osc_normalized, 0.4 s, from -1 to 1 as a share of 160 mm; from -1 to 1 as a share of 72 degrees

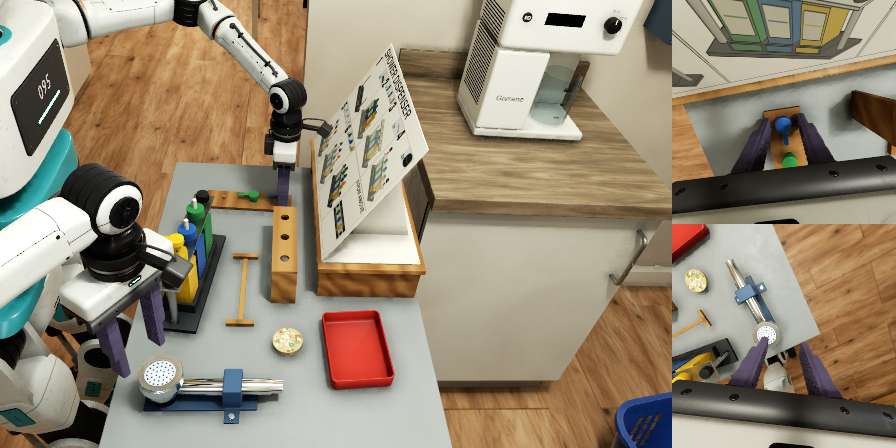R 315 -321 1013, 0 0 -100, -59 -81 0, 50. L 518 231 847, 0 -1 -100, -6 -100 1, 43. Base. Camera 481 -769 1638, 13 75 -65, 99 -8 10

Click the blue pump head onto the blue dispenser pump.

[0.000, 0.000, 0.000, 0.000, 0.000, 0.000, 0.21, 0.000, -0.002, 0.013, 0.000, 0.000, 0.000, 0.78, 0.000, 0.000, 0.000]
